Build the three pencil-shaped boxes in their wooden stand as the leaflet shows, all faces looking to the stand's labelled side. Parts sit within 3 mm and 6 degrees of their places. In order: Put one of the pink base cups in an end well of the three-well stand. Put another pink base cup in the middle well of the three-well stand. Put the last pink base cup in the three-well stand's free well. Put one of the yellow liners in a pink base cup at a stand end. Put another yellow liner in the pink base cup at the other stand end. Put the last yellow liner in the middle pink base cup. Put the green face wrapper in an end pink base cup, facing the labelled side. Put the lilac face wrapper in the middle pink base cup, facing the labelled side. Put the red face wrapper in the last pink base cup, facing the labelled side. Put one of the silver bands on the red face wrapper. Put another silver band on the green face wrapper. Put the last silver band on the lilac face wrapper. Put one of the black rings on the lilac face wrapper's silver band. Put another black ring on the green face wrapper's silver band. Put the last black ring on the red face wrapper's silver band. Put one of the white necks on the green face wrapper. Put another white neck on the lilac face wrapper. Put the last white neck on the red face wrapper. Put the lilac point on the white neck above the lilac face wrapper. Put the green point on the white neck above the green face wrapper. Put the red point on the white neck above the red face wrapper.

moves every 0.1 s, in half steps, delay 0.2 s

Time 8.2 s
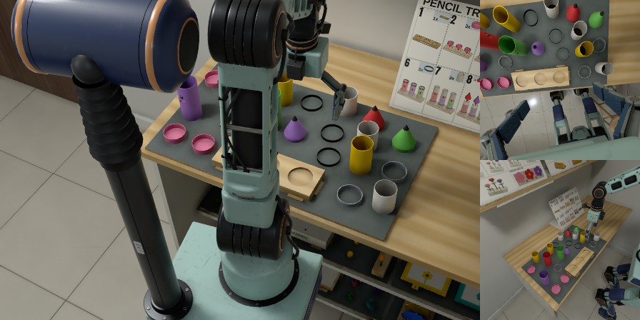C548 R517734494500600501594500465138e495625418

hold
B500502499
B501506497
B501512493
B502518490
B503524487
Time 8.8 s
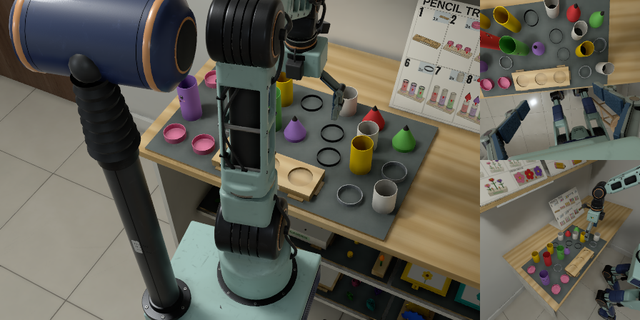C548 R516734494500600501593500464138e494625419

B503528484
B503532482
B504534481
B504535481
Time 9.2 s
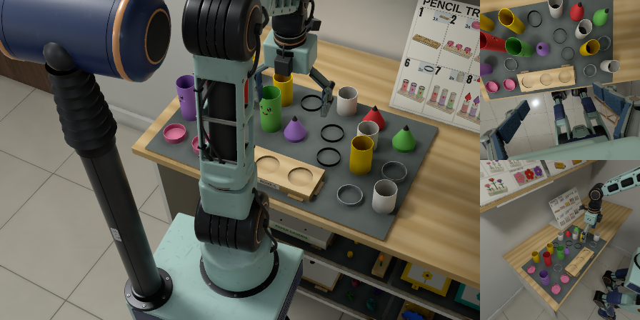C548 R511734498500600501592500460138e486625423

B504536480
B504534481
B504532482
B503528484
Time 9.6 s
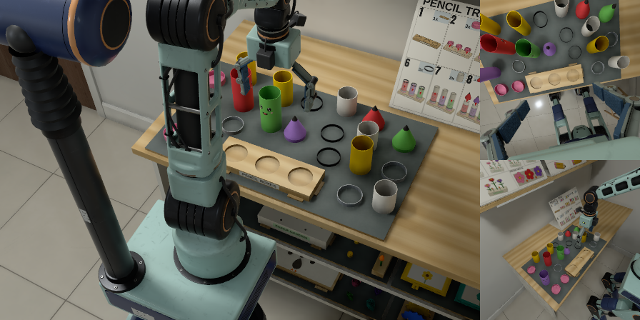C548 R503734504500600501589500455138e474625430

B503524486
B502519489
B502514492
B501508496
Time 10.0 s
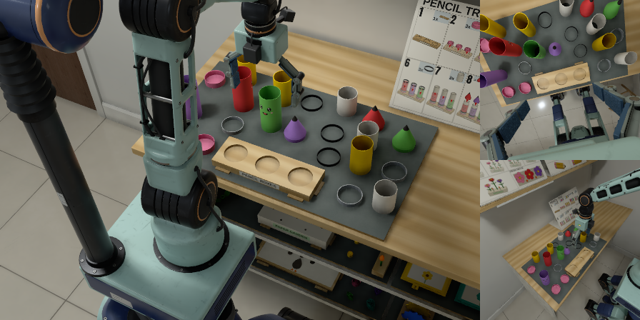C548 R497734508500600500587500451138e465625437

hold
hold
R495500503
R484500508
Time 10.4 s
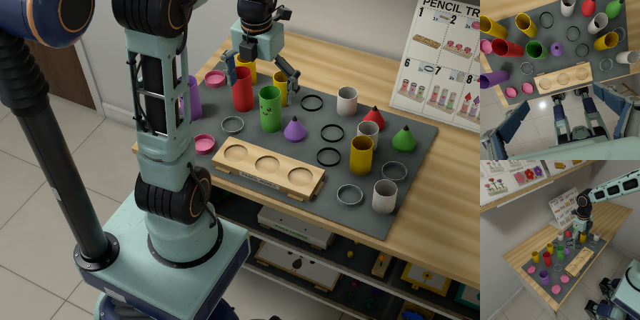C548 R496734510500600500587500450138e462625439

R462500519
R441500529500500500490
R421500539
R409502545500500500477
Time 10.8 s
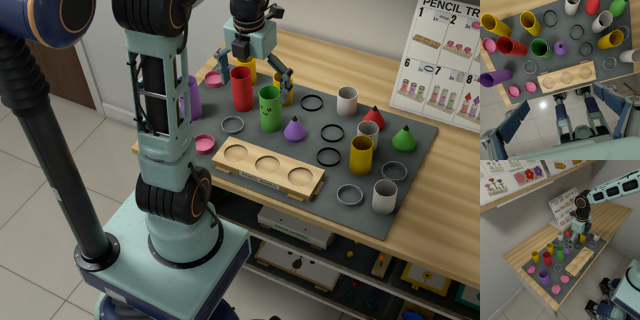C548 R490734512500600500587500450138e461625439

R405512547
R404524545500500500478
R412544543
R419560540501498502483
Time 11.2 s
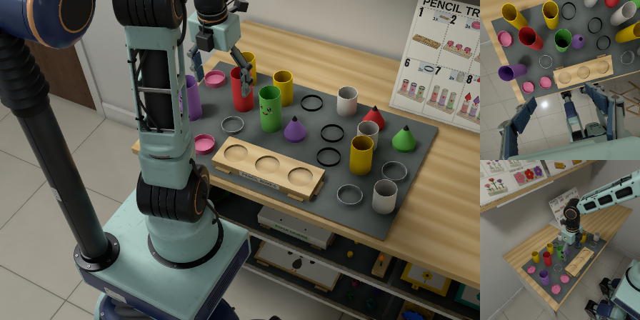C548 R471736522501600500586499450110e460625444

R426570536
R426572536501500502482
R426574536
R430574535503500501492
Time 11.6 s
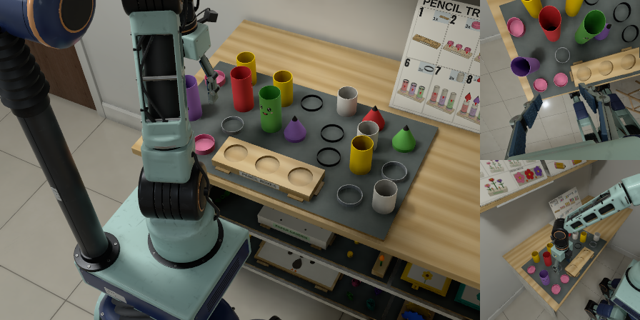C548 R453749531501600499587499450087e458629457

R437582531
R449586523
R470576515
R486558507
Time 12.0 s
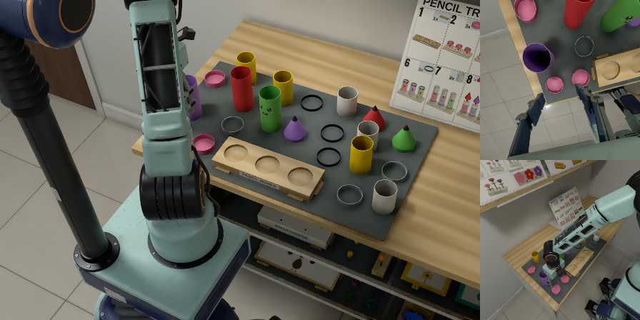C548 R439766538501600499587499450075e454637473

R496538504
R501520502
R502510499
R502504499
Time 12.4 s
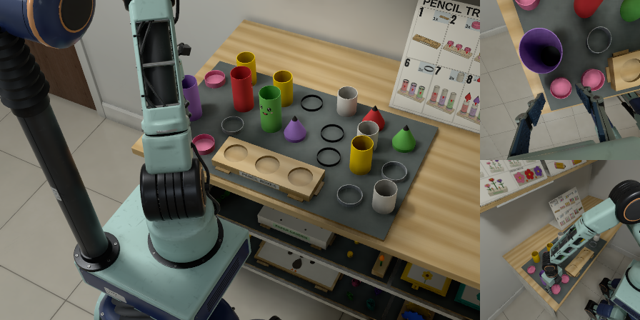C548 R435778540500600500587500450075e451643482

R500502500
hold
hold
hold
R501506497
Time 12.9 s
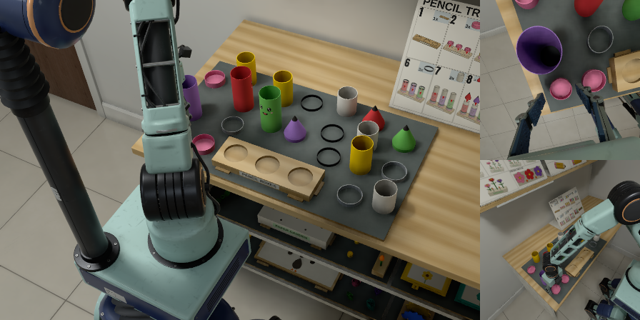C548 R436779540500600500587500450075e451644483

R500516496
R500530496
R501536497
R500532500
R500520500
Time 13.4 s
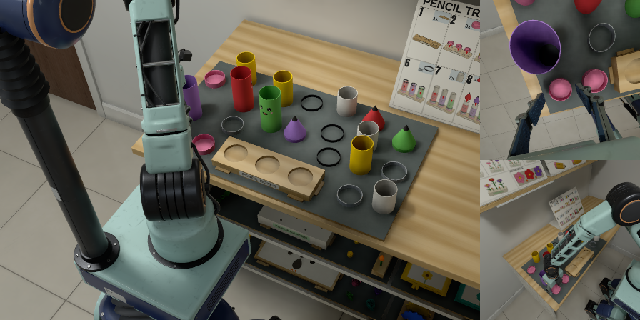C548 R436782539500600500587500450075e451645484

R500510500
hold
R500500500
R500500500500500500480
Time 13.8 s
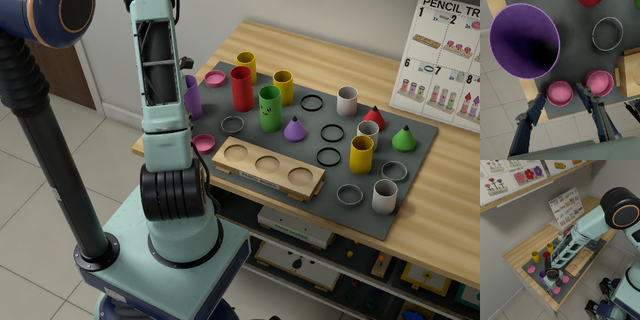C548 R436787539500600500587500450075e450648487

hold
hold
hold
hold
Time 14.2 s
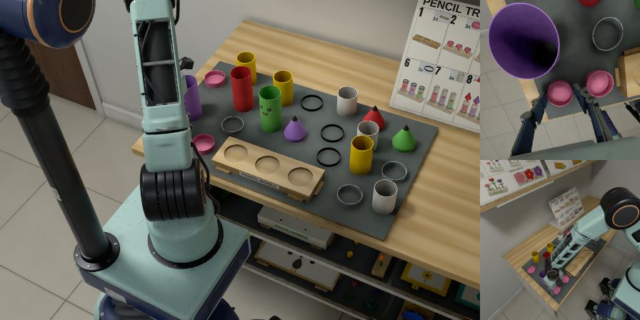C548 R436787539500600500587500450058e450648487

hold
R500488500
R502472499
R514454493
R530446483
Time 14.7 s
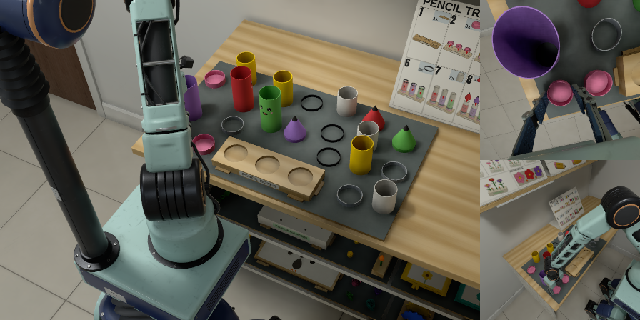C548 R436785539500600500587500450058e450647487

R555460471
R574482459
R588496452
R590500451
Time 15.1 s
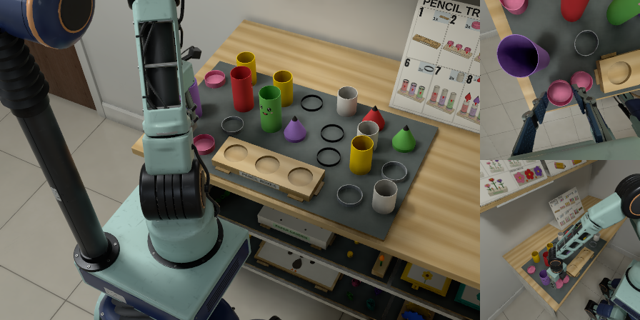C548 R444776534500600501587500450058e454641479

R591500449498500501500
R587500450
R581500456
R565500465
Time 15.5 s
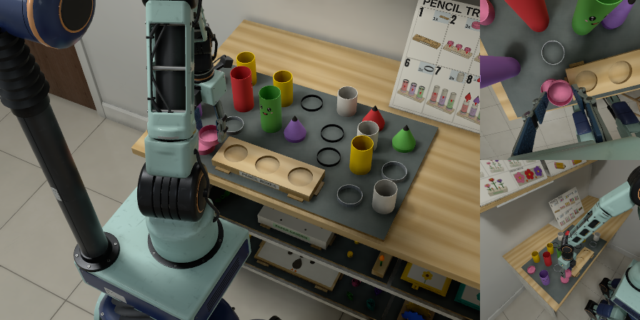C548 R464776523499600500587501450058e463636471

R540504478
R522506489
R509510496
R504510498
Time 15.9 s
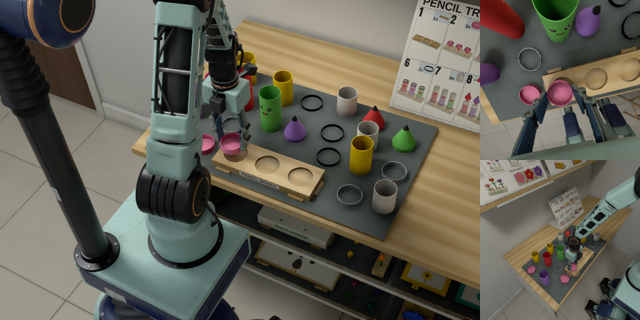C548 R476776517499600500587501450058e469635467

R499508498
hold
R500502500
hold
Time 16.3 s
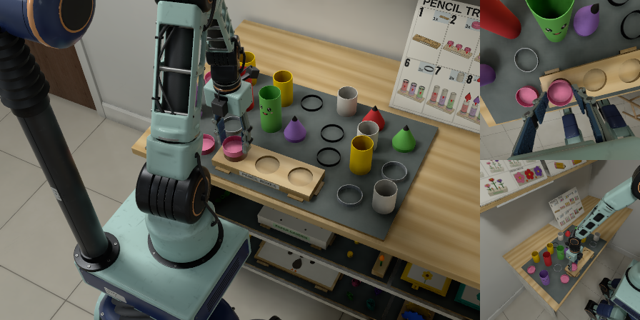C548 R476778516500600500587500450058e470635468

hold
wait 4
R501506497
R503512496
R503514496
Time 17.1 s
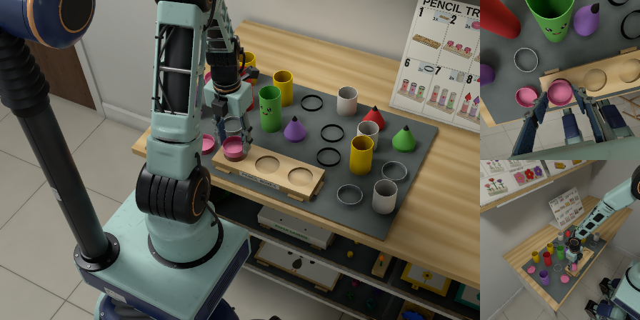C548 R476778516500600500587500450058e470635468

R502512499
R500512500
R500512500
R500512500
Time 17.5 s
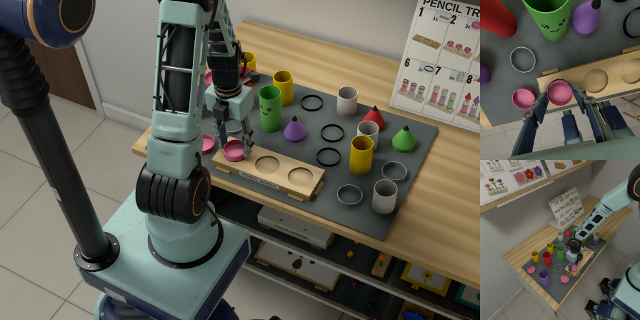C548 R477781516500600500587500450058e470637470

R500510500
R500506500
hold
hold
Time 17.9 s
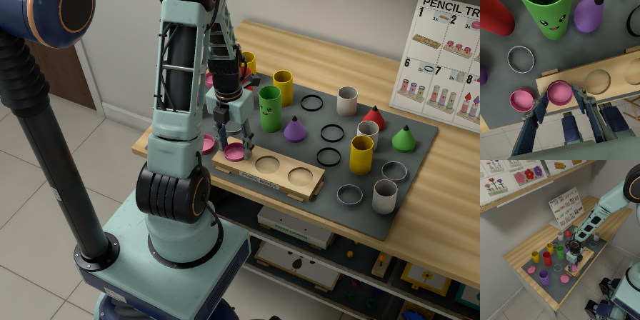C548 R477784516500600500587500450058e471638472

R500502500500500500513
hold
hold
hold
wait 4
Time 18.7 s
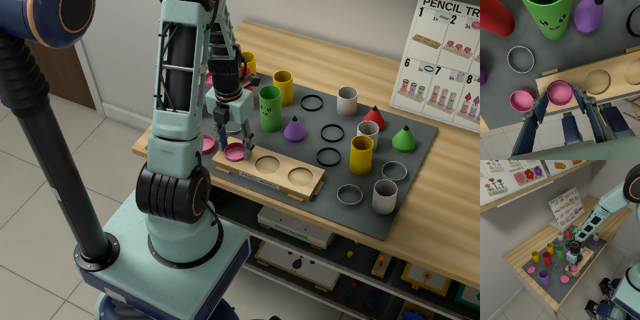C548 R477784516500600500587500450061e471638472

R500492500
R499482503
R498458510
R496430524
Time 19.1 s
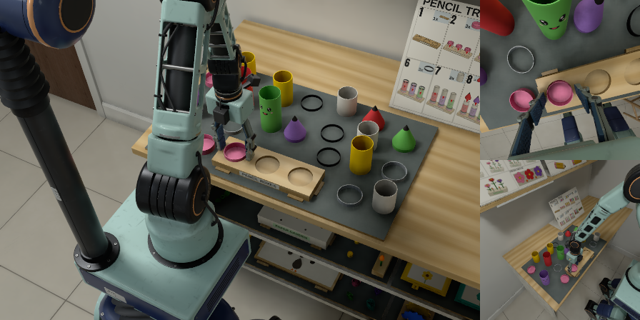C548 R477783516500600500587500450071e471638472

R491416540500500500504
R487414560500502500500
R485422570
R484428577500502500500
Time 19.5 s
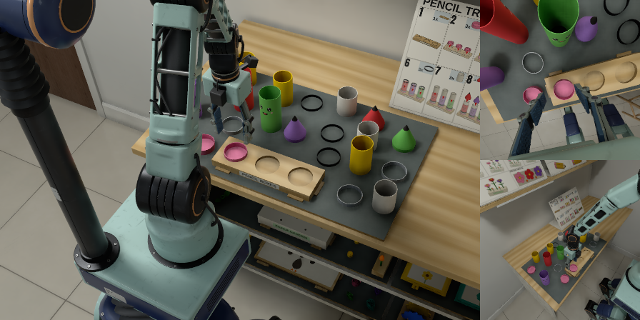C548 R476770520500600500587500450071e468633464

R481440588500502500500
R478462596498504501500
R479480602500504500500
R478494605
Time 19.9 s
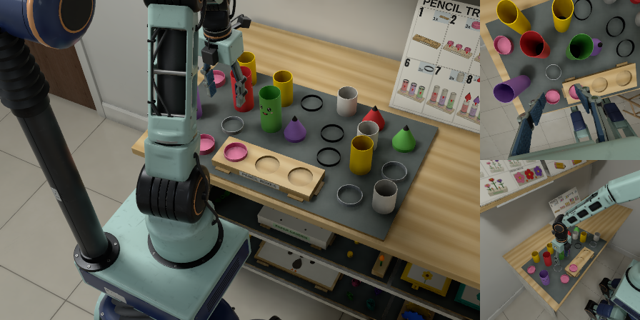C548 R473754537500600500586500449072e466633466

R478500605500504500500
R477502607
R476506605503504501500
R478510605
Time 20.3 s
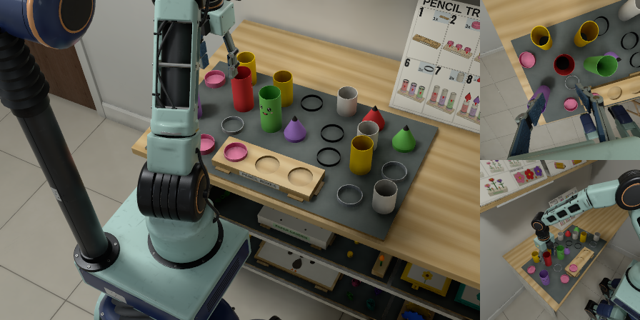C548 R468751559500600499584500446075e466643481

R481528597502502499500
R483554587502504499500
R486576567
R491590545
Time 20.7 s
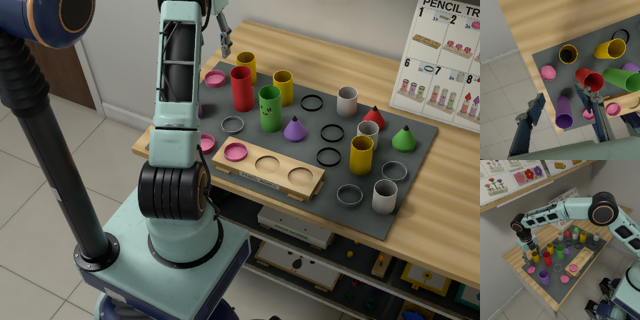C548 R464754581500600499583499444075e463660498

R496584524
R499568512
R499546503
R500526500
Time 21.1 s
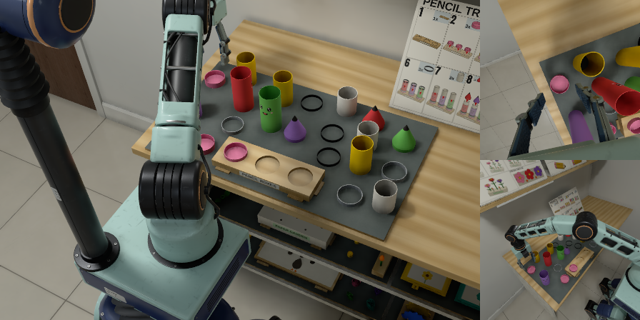C548 R461771592500600499582499443075e462678508

R500512500
R500506500
hold
R500502500
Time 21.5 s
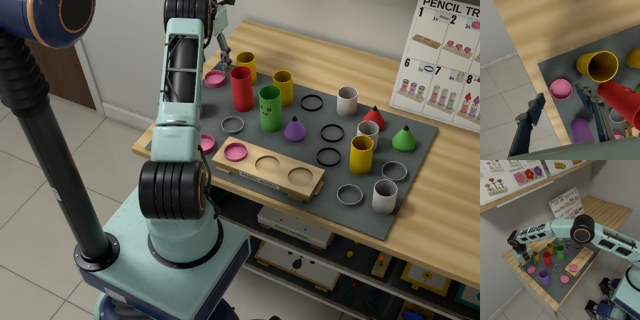C548 R461778592500600500582500443075e462680509

hold
hold
hold
R499506498
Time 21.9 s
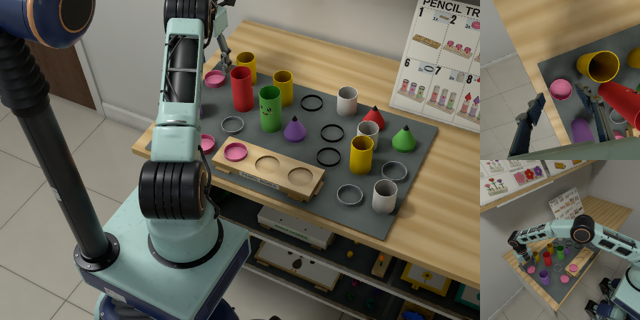C548 R461779592500600500582500443075e462680509

R499516494
R499528494
R501536497
R500532500
R500522500
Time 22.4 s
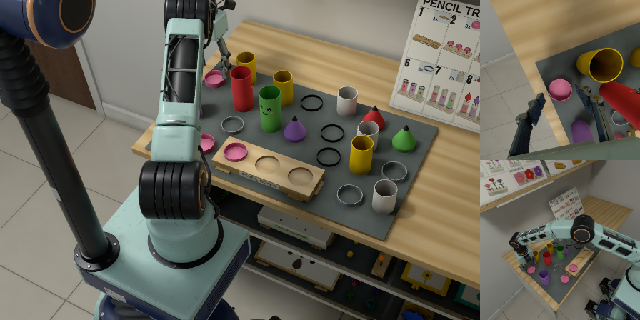C548 R461782592500600500582500443075e462681510

R500510500
hold
hold
R500500500500500500480
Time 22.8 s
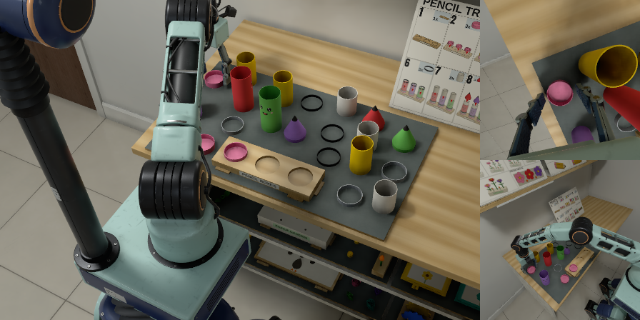C548 R461787592500600500582500443075e462683511

hold
hold
hold
hold
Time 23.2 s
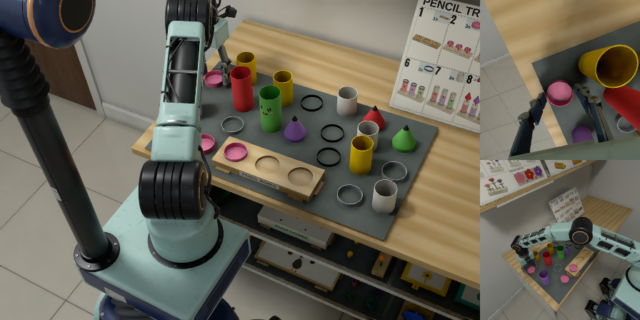C548 R461787592500600500582500443064e462683511

hold
R500488500
R500472500
R500442500
R499416498
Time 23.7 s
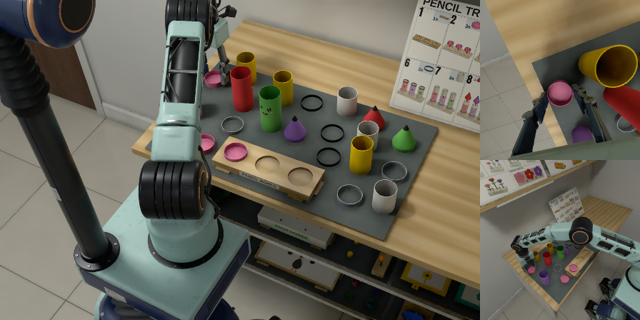C548 R461786592500600500582500443058e462683510

R504400494
R509398482
R516408461
R524420441500498500500
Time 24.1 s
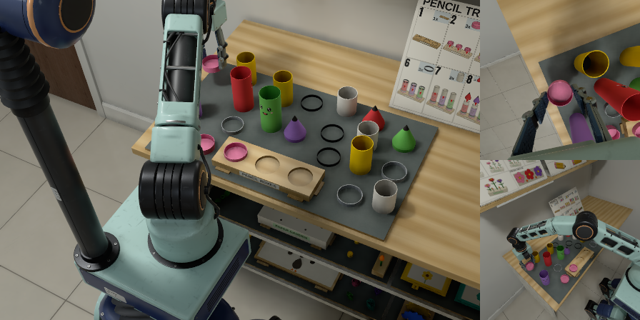C548 R461770591500600500582500443058e462674507

R533446421
R538472410498498501500e526422431
R541490402e526432431
R541496402497496499500
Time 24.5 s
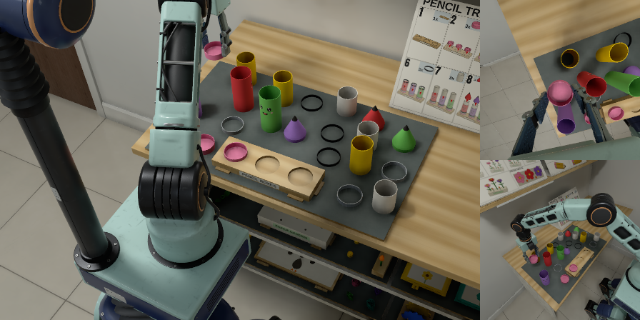C548 R466753579500600501583501444058e464656495

R541498402497496499500
R541498402498496501500
R542500401
R541500402497498499500
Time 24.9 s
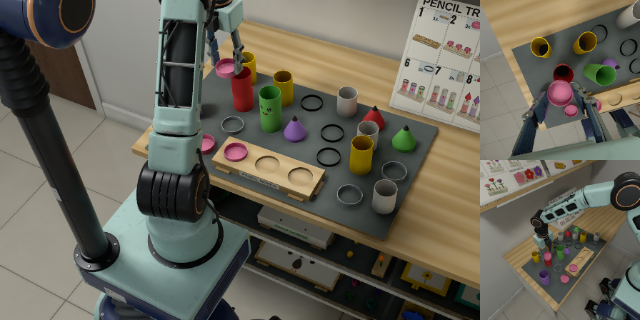C548 R475752558500600501584500446058e468642479

R541500402497498499500
R541502402497496499500
R540510404
R537522408498498501500
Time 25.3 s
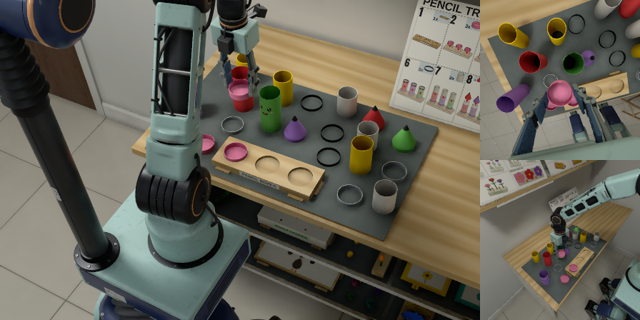C548 R484752536500600501585500447058e469633464

R534542416498498501500
R532562424
R527580438499498498500
R521584452
